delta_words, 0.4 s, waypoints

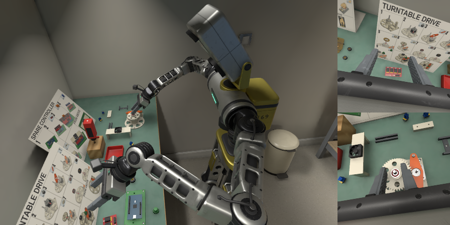R -266 803 1068, -70 71 -12, -17 0 99, 31. L -255 575 357, -74 66 -13, -17 0 99, 66. Base. Camera 902, -3 61 79, 100 6 0

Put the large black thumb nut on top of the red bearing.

R right 20 up 34 away 3 tipaway 0 L right 0 B500500500
